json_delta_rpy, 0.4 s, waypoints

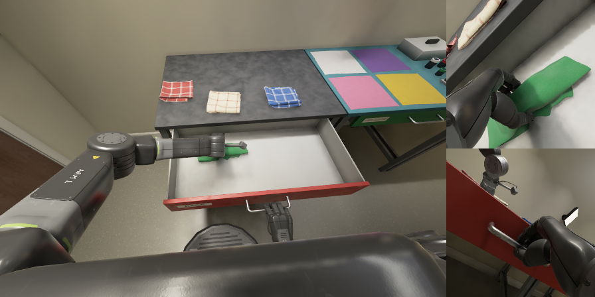R 211 -190 754, 77 -1 -64, 64 1 77, 0, tips 15 40 123, 22 52 125, 3 51 125, -12 57 120, -27 55 108. L 508 -33 729, 3 0 -100, -100 7 -3, 45, tips 17 -12 125, 20 -74 126, 4 -72 126, -12 -70 122, -28 -65 110. Base. Head -5 56. Camera 70 -8 1412, 54 -5 -84, -9 -100 0

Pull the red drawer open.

{"right": {"position": {"x": -1.3, "y": 0.8, "z": 1.8}, "rotation": {"roll": 0.6, "pitch": 0.0, "yaw": 0.1}, "thumb": {"thumb_x": 3.9, "thumb_y": 30.9, "thumb_z": -16.0}, "index": {"index_x": -2.0, "index_y": -15.0, "index_z": -7.0}, "middle": {"middle_x": 0.7, "middle_y": -3.9, "middle_z": -1.7}, "ring": {"ring_x": 0.4, "ring_y": -3.8, "ring_z": -1.7}, "little": {"little_x": 0.1, "little_y": -3.2, "little_z": -0.6}}, "left": {"position": {"x": 0.4, "y": -0.8, "z": -0.5}, "rotation": {"roll": 0.1, "pitch": 0.0, "yaw": 0.0}, "grip": 0.32, "thumb": {"thumb_x": 1.5, "thumb_y": -40.0, "thumb_z": -11.5}, "index": {"index_x": 1.0, "index_y": 21.5, "index_z": -5.5}, "middle": {"middle_x": 0.0, "middle_y": 11.0, "middle_z": -3.0}, "ring": {"ring_x": 0.2, "ring_y": 2.6, "ring_z": -1.1}, "little": {"little_x": 0.0, "little_y": -2.4, "little_z": 0.5}}, "head": {"pan": 0.2, "tilt": 0.0}}
